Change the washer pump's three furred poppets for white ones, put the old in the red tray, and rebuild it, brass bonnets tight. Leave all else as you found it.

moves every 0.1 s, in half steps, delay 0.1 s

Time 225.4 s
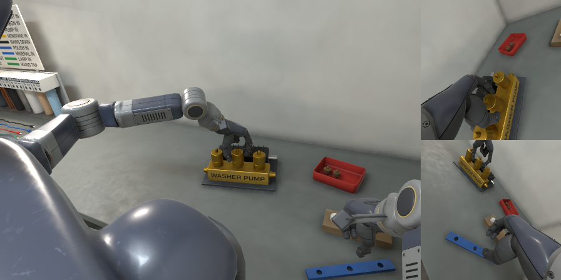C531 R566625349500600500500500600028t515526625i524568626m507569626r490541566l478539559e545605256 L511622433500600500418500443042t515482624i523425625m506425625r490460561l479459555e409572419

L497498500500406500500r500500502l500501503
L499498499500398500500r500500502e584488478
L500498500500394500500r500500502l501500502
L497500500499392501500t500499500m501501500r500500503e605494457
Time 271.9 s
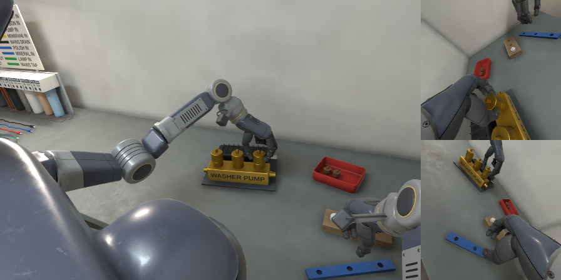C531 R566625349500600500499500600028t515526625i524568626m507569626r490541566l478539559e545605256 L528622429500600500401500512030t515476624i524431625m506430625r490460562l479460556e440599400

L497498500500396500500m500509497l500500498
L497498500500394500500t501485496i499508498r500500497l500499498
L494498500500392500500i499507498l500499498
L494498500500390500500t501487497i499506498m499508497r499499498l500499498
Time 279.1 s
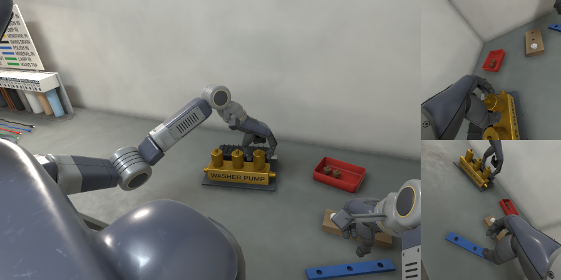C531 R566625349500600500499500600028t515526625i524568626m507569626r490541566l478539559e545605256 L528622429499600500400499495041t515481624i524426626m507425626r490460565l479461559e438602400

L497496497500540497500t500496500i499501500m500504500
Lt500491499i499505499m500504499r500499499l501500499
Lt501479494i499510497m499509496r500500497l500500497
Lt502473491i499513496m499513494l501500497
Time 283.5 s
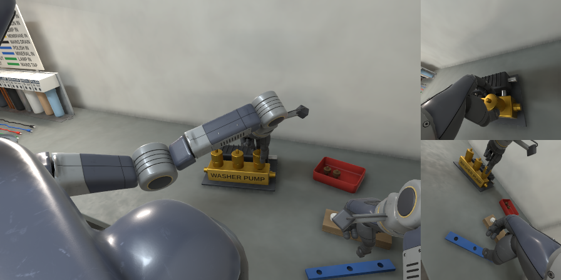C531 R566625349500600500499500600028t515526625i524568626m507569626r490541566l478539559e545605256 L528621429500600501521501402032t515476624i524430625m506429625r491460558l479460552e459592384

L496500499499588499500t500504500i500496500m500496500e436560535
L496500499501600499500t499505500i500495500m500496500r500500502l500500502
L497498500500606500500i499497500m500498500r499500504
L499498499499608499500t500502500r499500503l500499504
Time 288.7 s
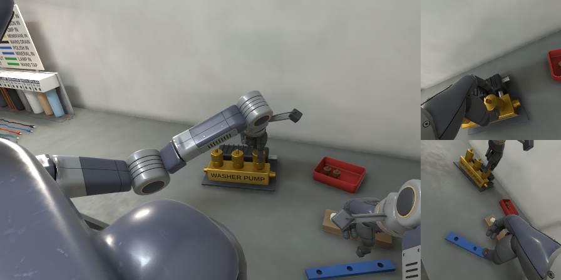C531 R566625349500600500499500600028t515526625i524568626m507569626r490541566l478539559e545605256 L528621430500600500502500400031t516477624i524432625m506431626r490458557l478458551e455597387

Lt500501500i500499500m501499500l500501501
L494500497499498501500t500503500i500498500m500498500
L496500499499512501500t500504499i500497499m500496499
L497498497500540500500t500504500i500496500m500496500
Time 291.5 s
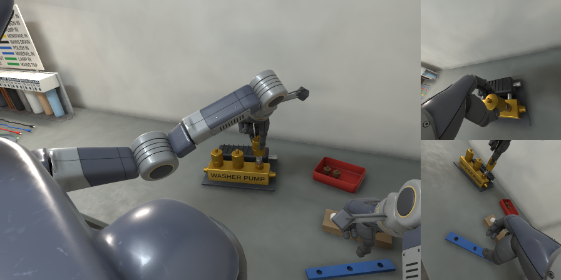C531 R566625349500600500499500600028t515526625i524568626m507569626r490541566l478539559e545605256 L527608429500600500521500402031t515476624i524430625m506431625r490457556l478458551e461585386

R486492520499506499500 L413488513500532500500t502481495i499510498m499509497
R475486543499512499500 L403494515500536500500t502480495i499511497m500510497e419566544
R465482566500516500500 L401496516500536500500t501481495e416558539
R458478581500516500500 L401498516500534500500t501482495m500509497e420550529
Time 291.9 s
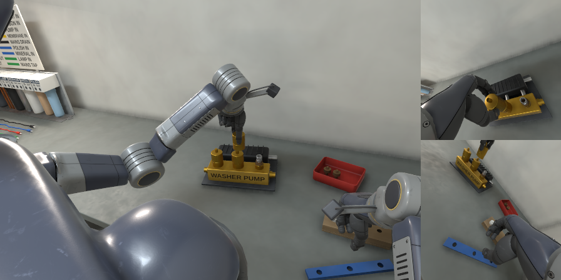C531 R563624353500600500504500600027t515526625i524568626m507568626r490541566l478539559e547604259 L510604432500600500497500400030t515476624i524430625m506431625r490457556l478458551e446599395

R457476589500516500500 L403498515500534500500t501482496i498510498e420546520
R455476590501516499500 L403496515500536500500t501483496m499508497
R454474589501518499500e532468591 L403496515500536500500i499509498m500508498
R454474589503518500500e525464596 L403498515499534501500t501484496m500507498
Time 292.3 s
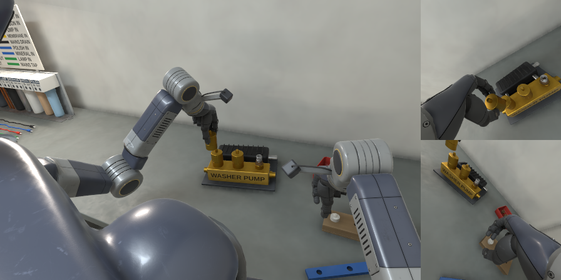C531 R555619373500600499516501599027t515526625i524568626m507568626r490541566l478539559e556599276 L489604436500600501470501405030t515476624i524430625m506432625r490457556l478458551e428610400

R454476589501516501500 L403498515499534501500t501485497i499508498
R455476590500516500500 L404496516500536500500t501486497m500506498
R455476590501516499500 L418496513500536500500t501487497i499507498
R454476589501516499500 L438498510500534500500t501488497
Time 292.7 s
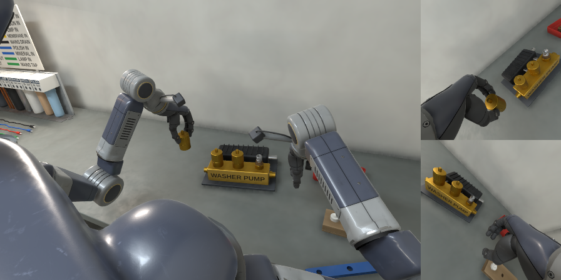C531 R545614393500600499529501596027t515526625i524568626m507568626r490541566l478539559e560591298 L468604440500600500446500416031t515476624i524431625m506431625r490457556l478458551e412616400

R455480587500518500500e477462602 L463498504500522500500m500505498
R457484589500518500500e468460600 L483498500t501487497i499507499m500506498
R457490589501516499500e458470596 Lt502485497
R457498586503516500500e451476589 L500498497499500501500t502484496i499508498m500507498
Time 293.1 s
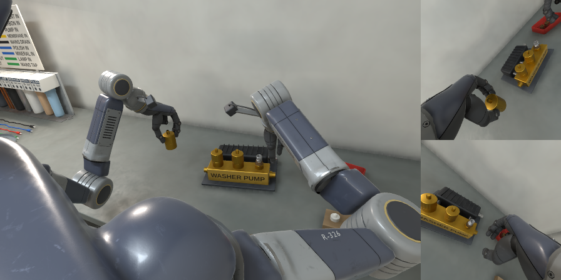C531 R535609414500600499542501591027t515526625i524568626m507568626r490541566l478539559e555583321 L458604442501600500432501426031t515477624i524431625m506431625r490457556l478458551e406618400

R465516566503516500500e456494563 Lt501485497
R480532539501516499500e467506540 Lt501486497i499508498m499506498
R492530514501510499500
R499514501
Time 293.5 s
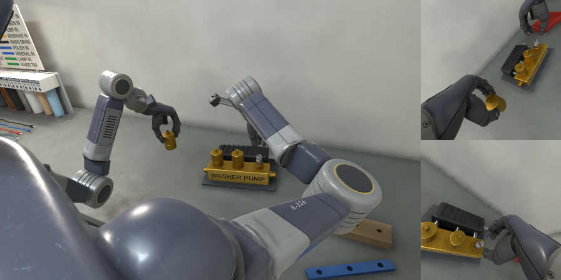C531 R528613429500600499553500585027t515526625i524568626m507568626r490541566l478539559e546580336 L458605442500600500432500426031t515477624i524431625m506431625r490457556l478458551e406618400

Lt501487497i499507498
hold
hold
L499498499t501486497
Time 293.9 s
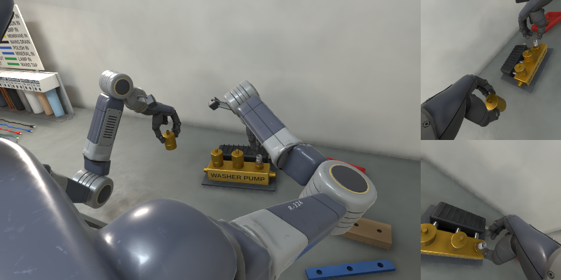C531 R528615430500600500554500584027t515526625i524568626m507568626r490541566l478539559e545581337 L458604442500600500432500426031t515477624i524430625m506432625r490457556l478458551e406618400

Lt501485497i499508499
R501498496
R503498494 L503498497
Lt501487497i499507498
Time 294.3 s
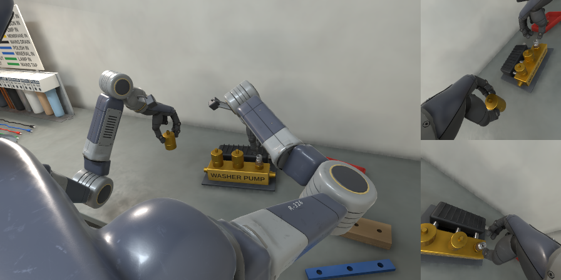C531 R528615430500600500554500584027t515526625i524568626m507568626r490541566l478539559e545581337 L458604442500600500432500426031t515476624i524430626m506431625r490457556l478458551e406618400

Lt501489498m501505499
Lt500490498i499506499m501504499
hold
R500504497t500501500i500499500 Lt500491498i499505499
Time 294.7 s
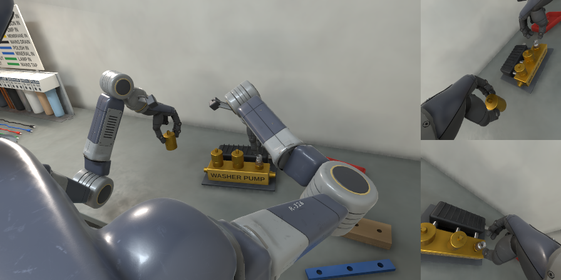C531 R528615430500600500554500584027t515526625i524568626m507568626r490541566l478539559e545581336 L459605442500600500432500426031t515477624i524430626m507431626r490457556l478458551e406618400

R500520497 Lt501492498m500504499
R500532497t500506500i500494500m500494500 Lm500503499
R501534496t500506500 Lr500500501
R501528496t500506500i500494500m500494500 Lt501489498i499506499m499504499
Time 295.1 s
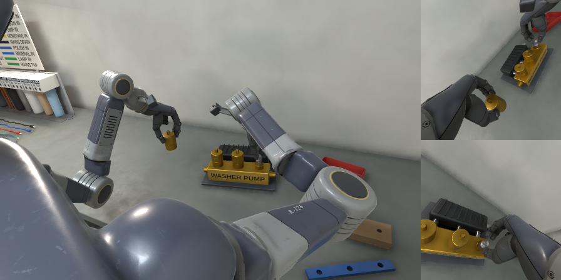C531 R528620430500600500554500584020t515529625i524564626m507564626r490541566l478539559e545584336 L459605442500600500432500426032t515477624i524430626m507431626r490457556l478458551e406618400

R500514497t500506500i500494500m500494500 Lt501487497m499505498
Rt500505500i500494500m500494500 Li499507498m500506498r500500499
Rt500500499i499499499m500493499
Rt501506498i499497498m499498498 Lm500505498
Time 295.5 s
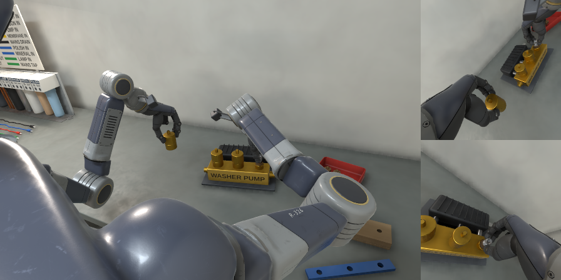C531 R528623429500600500554500584011t515533625i525559626m507558626r490541566l478539559e545586335 L459605442500600500432500426031t515476624i524430626m506431626r490457556l478458551e406618400

Rt501511497i499495499m499498498r500500498l501500499 Lt501487497m500506498
Rt501512497i499495499r500500497l501500497 Lt501486497i499508498
R500490497i499494498 Lt501485497
R500466497m500497499r500500497l500500497
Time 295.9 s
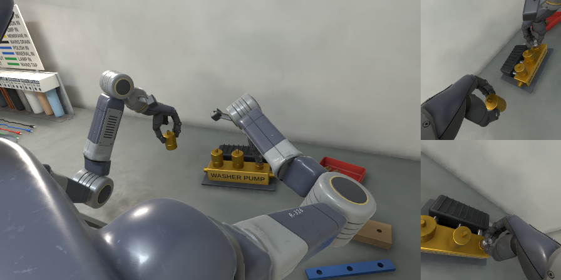C531 R528622429500600500554500584009t514534624i524560626m506557625r490540563l479539557e545586335 L459605442500600500432500426031t515476624i524430625m506431626r490457556l478458551e406618400

R503446491t501509498r500500497
R515438476i498493498r500500497l500501498e515468493 Lt501486497
R533446457500502500500e529476470
R551472435500508500500t503509497m500499499r500500497l501501498e536496451 Lt501488497i499507498
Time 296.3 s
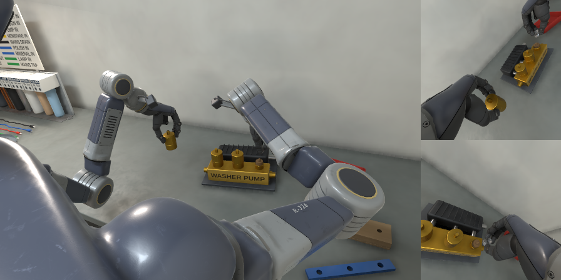C531 R531611426501600500554499584008t513535625i524560626m506556625r490540560l479540554e547581334 L459605442500600500432500426031t515476624i524430625m506431626r490457556l478458551e406618400

R562498421499512501500l500501498e538512437 Lm500505498
R566514419499514501500t503510497i498491497m500498499r500501498l500501498e535524429 Li499507499
R565524421500514500500r499501498e531528422 Lt501486497m500506498
R562530421500514500500t503510497l500501499e524530420 Lt501484496i499508498
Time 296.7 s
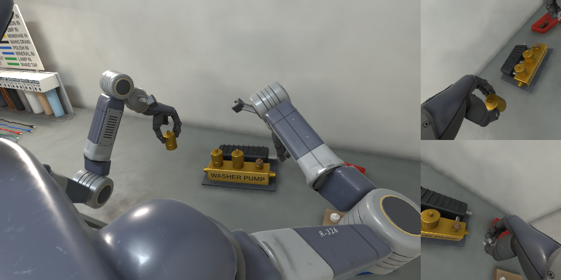C531 R545612410500600500562500579008t514535624i524560626m506556624r490541558l479541552e555583320 L459605442500600500432500426031t515476624i524430625m507431625r490457556l478458551e406618400

R561530422500512500500r500501499e517530422 Lt501485496
R561530422500512500500e511530422 Lt501486497i499508498
R562530421499514499500t503511497r500502499e505528422
R562532421497514500500i499490497e500528422
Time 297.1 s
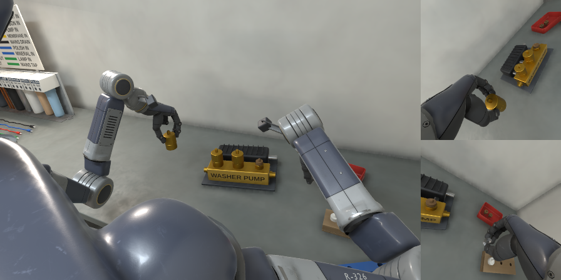C531 R559619392500600501569499572008t514535624i524560626m506556624r490542556l478542551e559590302 L459605442500600500432500426031t515476624i524430625m507431625r490457556l478458551e406618400

R554534432500512500500e494526431
R534542455500506500500e491526452
R517540477e491522472
R504524490
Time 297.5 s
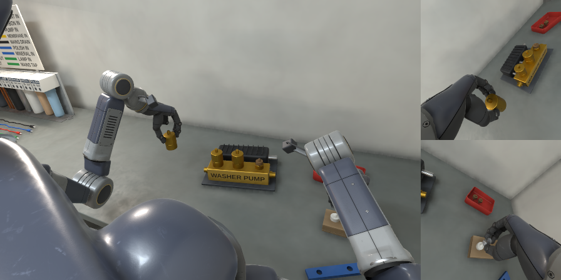C531 R569627380500600500574500567007t514535624i525560626m506556624r490543556l478542551e558596286 L459604442500600500432500426031t515476624i524430625m507431625r490457556l478458551e406618400

hold
R497500500
hold
hold
hold
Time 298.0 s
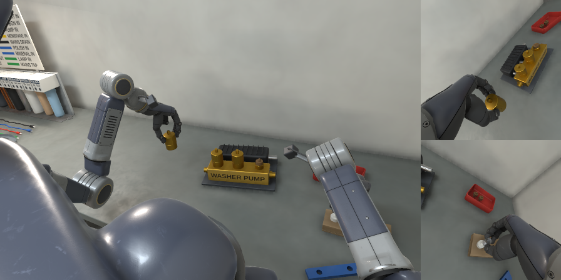C531 R569630379500600500574500567007t514535624i525560626m506556624r490543556l478542551e557598285 L459605442500600500432500426031t515476624i524430625m507431625r490457556l478458551e406618400

Rt504511496i497490496m500499500
hold
R497498500
hold
hold
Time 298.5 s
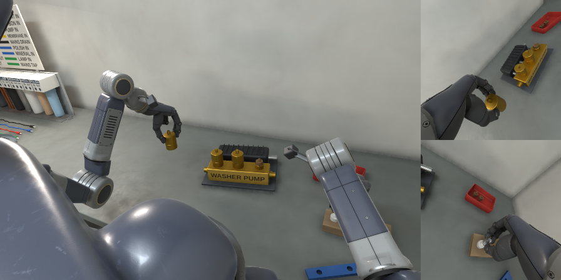C531 R569630379500600500574500567007t514535624i524560626m506556625r490543556l478542551e557598285 L459605442500600500432500426031t515476624i524430625m507431625r490457556l478458551e406618400

R501512499
R503526500
R501528499
R499522499t503509498i498492498
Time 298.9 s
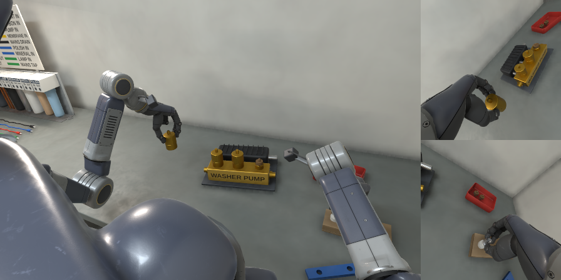C531 R569633380500600500574500567007t514535624i524560626m506556625r490543556l478542551e557599285 L459605442500600500432500426031t515476624i524430625m507431625r490457556l478458551e406618400

Rt501503499i499497499m500499500
Rt500499500i500501500m500501500
R497500497500498500500t500498500i500502500m500503500
Rt500497500i500503500m500504500 Lt502485496m499506498
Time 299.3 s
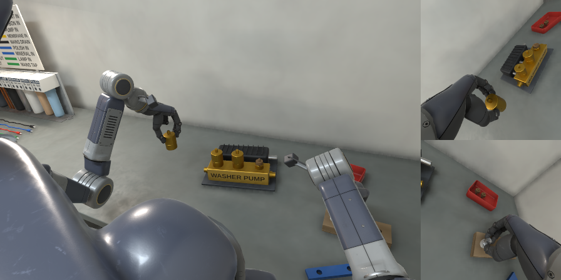C531 R569635380500600500574500567009t514534624i524561626m506556625r490543556l478542551e556601284 L459605442500600500432500426031t515476624i524430625m507431625r490457556l478458551e406618400

Rt500496500i500504500m500505500
R499498499t501495500i500504499m500508500r500498504l501498503
Rr500499503l500499503
Rr500498506l500498505
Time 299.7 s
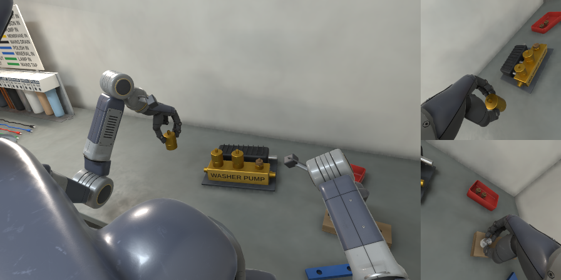C531 R569636380500600500573500568019t514530624i524565626m506562625r490542557l478541552e556601284 L459605442500600500432500426031t516476624i524430625m506431625r490457556l478458551e406618400

R499494499r500499504l500499503
R499474499r500500504
R497454500r500500502l500500502
R489440509500496500500r500500502e517466519
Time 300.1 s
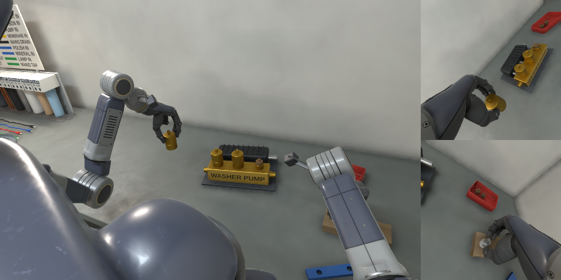C531 R569634380500600500573500568024t515528624i524566625m506566625r490541563l478540556e556600284 L459605442500600500432500426031t516476624i524430625m506431625r490457556l478458551e406618400

R478438523500490500500t500497500i500503500m500503500r500500502e518460531
R460448545500488500500r500500502l501500501e512466553
R446462562500490500500r500499501l501500501e506472572
R438470571500490500500e500474581
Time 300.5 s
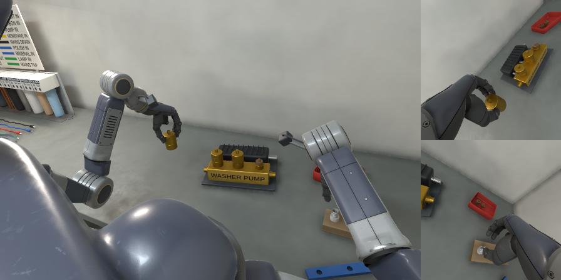C531 R565621385500600500569500572028t515526624i524569625m506568625r490541565l478540558e560593291 L459604442500600500432500426031t516476624i524430625m506431625r490457556l478458551e406618400

R436470572500490500500l500499501e495472581
R438470571500488500500
R439468569501488499500
R438470571501490499500
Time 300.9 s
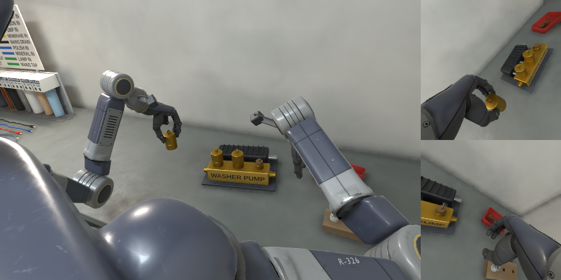C531 R551615402500600499563501578029t515525624i524569625m506569625r490540566l479539560e559587309 L459605442500600500432500426031t516476624i524430625m506431625r490457556l478458551e406617400

R438474571500490500500e472470578
R436482572500488500500e468474571
R438492571503490500500e460484570 Lt501484496i499509498m500507498
R445516561503494500500e460496559
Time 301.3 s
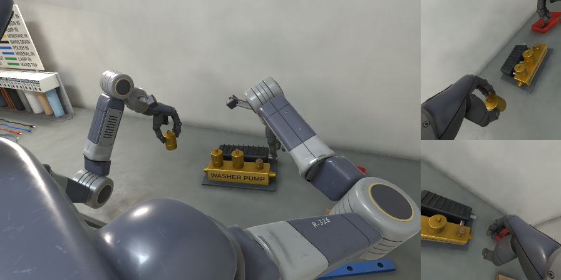C531 R538609418500600499556501583029t515525624i524569625m506569625r490540566l478539560e552581327 L459605442500600500432500426031t516476624i524430625m506431625r490457556l478458551e406618400

R457538548
R475556526
R492564506t500504500i500497500m500497500
R501558496t500505500i500496500m500496500
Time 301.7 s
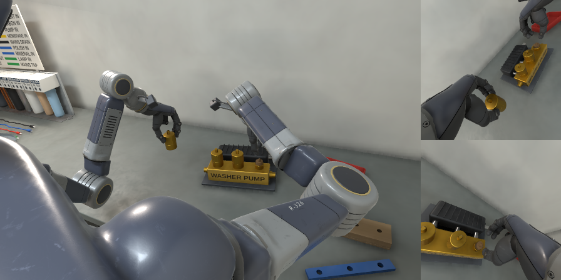C531 R528617430500600500554500584029t515525624i524569625m506569625r490540566l478539560e545582336 L459605442500600500432500426030t515476624i524430625m506431625r490457556l478458551e406617400

R503544494i500496500m500496500 Lt501485496
R500522497t500504500i500496500m500496500
Rt500504500i500496500m500496500
Rt500499500i500496500m500496500
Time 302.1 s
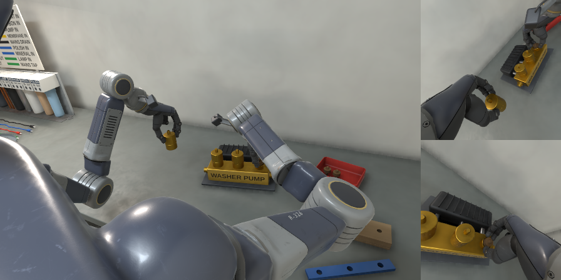C531 R528627430500600500554500584020t515530624i524565625m506564625r490540566l478539560e545588335 L459605442500600500432500426031t515476624i524430625m506431625r490457556l478458551e406617400

Ri500496500m500496500
Rt500503499i499500500m500500499
R500500497t501509498i499500499m500499499r500501499l500501499
Rt501513497i499498499m500497499r500500497l501500497
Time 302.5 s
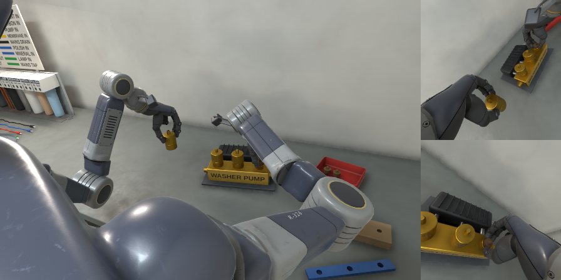C531 R528627430500600500554500584018t515529624i524561625m506562625r490540566l478539560e544588335 L459605442500600500432500426031t515476624i524430625m506431625r490457556l478458551e406617400

Rt501512497i499495499m500495499l501501497
R500486497m500495498r500500497
R501466499r500500497l501500498e504474507
R501448499r500500497l500500498e504466510
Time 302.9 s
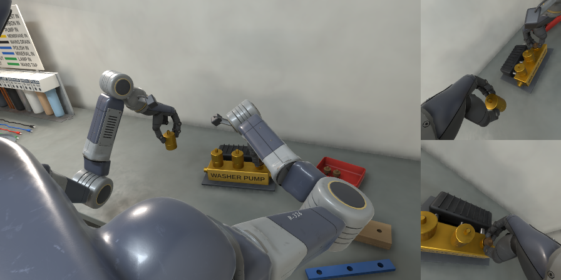C531 R528626430500600500554500584015t515532624i523562625m506562625r490540563l479540557e545588335 L459605442500600500432500426031t515476624i524430625m506431625r490457556l478458551e406617400

R503440497r500500497l500500498
R514440494
R539444491r500501497l500501498
R566462489500502500500
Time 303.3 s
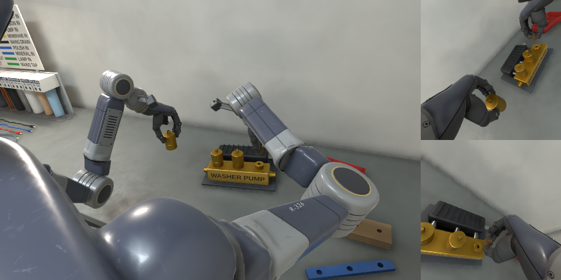C531 R530614430500600500554500584015t515532624i523562626m506562625r491540559l479540554e546581336 L459605442500600500432500426031t515476624i524430625m506431625r490457556l478458551e406618400

R587490487500506500500
R597510485500506500500r499501499l500501498e521500473
R599520484500506500500e519504471
R597524485500508500500e514506477
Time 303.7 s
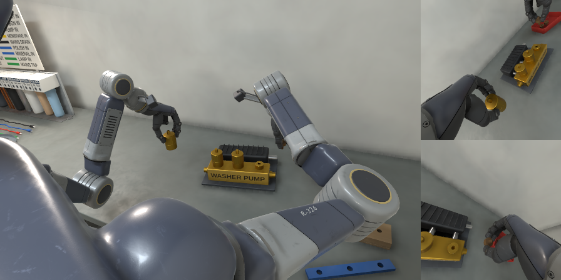C531 R548611427500600500556500583015t515532624i523562626m506562625r490541557l478541552e550579330 L459605442500600500432500426031t515476624i524430625m506431625r490457556l478458551e406618400

R594526485500508500500r500502499
R594526485501508499500
R594526485501508499500
R594526485500508500500
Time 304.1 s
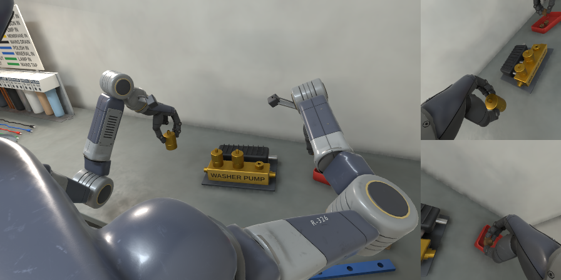C531 R570616424500600500561500579015t515532624i523562626m506562625r490543556l478542551e553581325 L459605442500600500432500426031t515476624i524430625m506431625r490457556l478458551e406618400

R594524485500508500500
R579528487501508499500
R554532490501508499500
R528528494
